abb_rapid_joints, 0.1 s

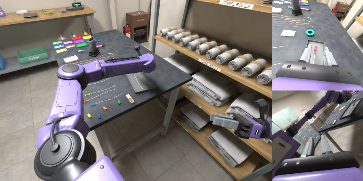R joints 98 4 48 49 69 -108 131, 519 81 140, -55 84 -2, 73 46 -51, 25. L joints 97 71 77 88 2 98 63, 586 611 112, 33 80 -50, 92 -38 0, 40. Torso joints 612. Camera 105 62 554, 49 55 -68, 75 -66 0
T_ROB_R: MoveAbsJ [97.7,4.5,47.9,49.3,69.2,-107.7,130.7], vmax, fine, tool0;
T_ROB_R: g_MoveTo 25.0;
T_ROB_L: MoveAbsJ [96.6,71.3,77.2,88.3,2.2,97.8,62.9], vmax, fine, tool0;
T_ROB_L: g_MoveTo 40.1;
Set_torso [611.6];

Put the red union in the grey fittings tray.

T_ROB_R: MoveAbsJ [97.7,4.4,47.8,49.2,69.2,-107.7,130.7], vmax, fine, tool0;
T_ROB_L: MoveAbsJ [98.2,72.1,80.0,92.3,-0.5,105.0,57.6], vmax, fine, tool0;
